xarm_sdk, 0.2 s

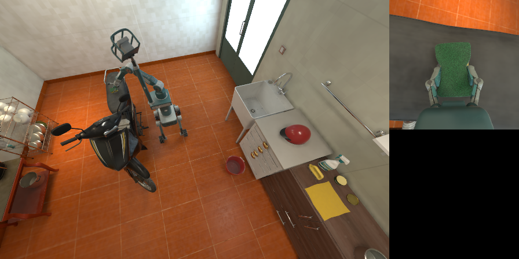R 328 628 40, 5 65 -76, 97 16 20, 46. Base. Camera -1377 -47 1493, 45 -14 -88, -30 -96 0
arm.set_servo_cartesian([327.7, 628.5, 40.1, 165.0, -38.4, 108.9])
arm.set_gripper_position(564)
base.move(0.0, 0.0, 0.0)

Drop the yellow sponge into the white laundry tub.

arm.set_servo_cartesian([327.9, 614.5, 73.3, 167.1, -38.5, 106.5])
arm.set_gripper_position(544)
